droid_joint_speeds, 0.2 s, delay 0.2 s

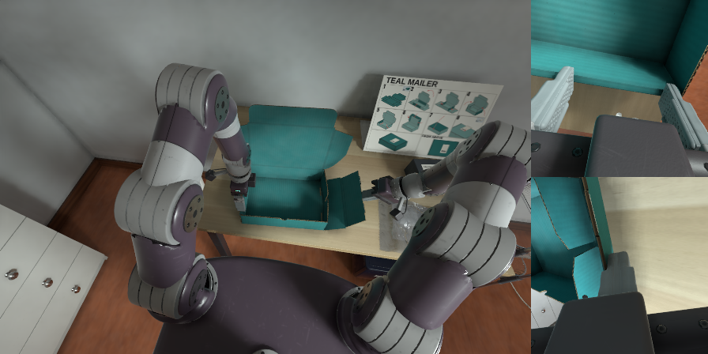R joints 28 47 16 96 54 46 -76, 446 -247 820, 14 59 -80, 6 -81 -59, 0. L joints -6 28 24 113 1 16 -80, 385 150 827, 0 0 -100, -100 -8 0, 93. Torso joints 668. Base. Camera 9 9 1531, 54 9 -83, 17 -99 0

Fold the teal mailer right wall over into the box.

[-0.17, 0.05, 0.00, -0.03, 0.04, 0.19, 0.12, 0.57, 0.01, 0.00, 0.00, 0.00, 0.01, 0.00, -0.01, 0.00, 0.000, 0.000, 0.000, 0.00]
